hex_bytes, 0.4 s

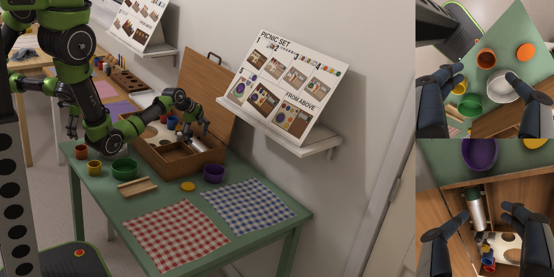R 31 871 1546, 20 97 12, -85 23 -48, 56, tips 0 -36 145, 12 36 147, -12 36 147. L -469 891 1544, 0 100 0, 26 0 97, 74, tips 0 46 145, 12 -45 146, -12 -45 146. Base. Camera 1027, 4 49 87, 100 -9 0

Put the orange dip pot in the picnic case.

BF5A7878468B840A0D8E08008008008008008008008008007F880196480680A8A369C800800800800800800800800800800800800
